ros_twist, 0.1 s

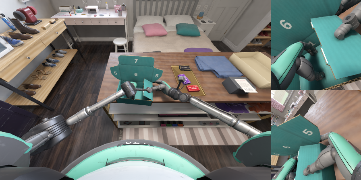R 476 -101 898, 16 97 -20, 92 -22 -33, 96, tips 19 -12 123, 23 101 126, 7 107 125, -10 40 66, -22 39 60. L 448 12 837, 0 0 -100, -100 4 0, 66, tips 16 -8 124, 23 -89 125, 6 -87 125, -10 -40 65, -21 -39 59. Base. Head 0 52. Camera 95 -1 1373, 58 0 -81, 0 -100 0

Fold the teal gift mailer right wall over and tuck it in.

right_twist: {linear: {x: -0.021, y: 0.006, z: -0.031}, angular: {x: -0.14, y: -0.48, z: 0.10}}
right_gripper: {position: 0.096}
right_thumb: {thumb_x: -0.009, thumb_y: -0.004, thumb_z: 0.002}
right_index: {index_x: 0.000, index_y: 0.000, index_z: 0.000}
right_middle: {middle_x: 0.000, middle_y: 0.000, middle_z: 0.000}
right_ring: {ring_x: 0.000, ring_y: 0.000, ring_z: 0.000}
right_little: {little_x: 0.000, little_y: 0.000, little_z: 0.000}
left_twist: {linear: {x: 0.000, y: 0.000, z: 0.000}, angular: {x: 0.00, y: 0.00, z: 0.00}}
left_gripper: {position: 0.069}
left_thumb: {thumb_x: 0.000, thumb_y: 0.000, thumb_z: 0.000}
left_index: {index_x: 0.000, index_y: 0.000, index_z: 0.000}
left_middle: {middle_x: 0.000, middle_y: 0.000, middle_z: 0.000}
left_ring: {ring_x: 0.000, ring_y: 0.000, ring_z: 0.000}
left_little: {little_x: 0.000, little_y: 0.000, little_z: 0.000}
cmd_vel: {linear: {x: 0.000, y: 0.000}, angular: {z: 0.00}}
head: {pan: 0.00, tilt: 0.00}
